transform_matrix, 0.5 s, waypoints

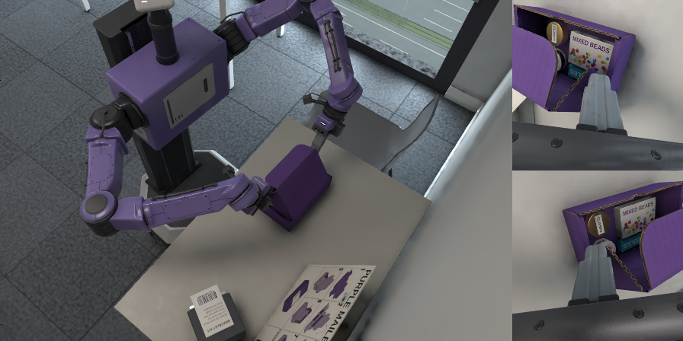R 509 -80 122, -1 49 -87, -4 87 49, 0. L 509 149 125, 2 -50 -86, -4 86 -51, 0. Base. Camera 868 -528 1230, -34 39 -86, 74 67 1
right matrix: -0.999 -0.037 -0.011 0.509 -0.037 0.870 0.492 -0.080 -0.009 0.492 -0.870 0.122; gripper: 0.000
left matrix: -0.999 -0.043 0.016 0.509 -0.045 0.862 -0.505 0.149 0.007 -0.505 -0.863 0.125; gripper: 0.000
base: 0.000 0.000 0.000

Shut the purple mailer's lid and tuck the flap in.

right matrix: -0.953 -0.148 0.264 0.421 -0.035 0.920 0.389 -0.022 -0.300 0.362 -0.882 0.147
left matrix: -0.986 -0.133 -0.101 0.577 -0.044 0.789 -0.613 0.074 0.162 -0.600 -0.783 0.167
